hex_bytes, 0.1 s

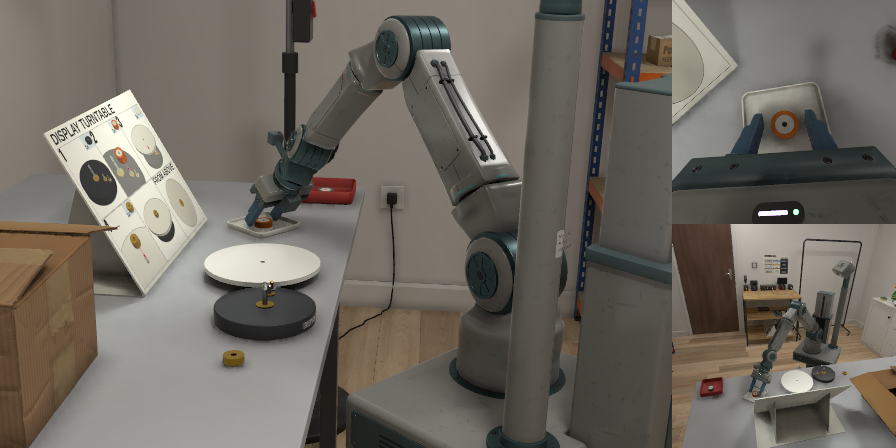R -136 556 1809, -43 75 50, 76 0 65, 52. Base. Camera 580, 1 30 95, 100 -2 0

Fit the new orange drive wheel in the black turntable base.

800800800800800800E40800800800
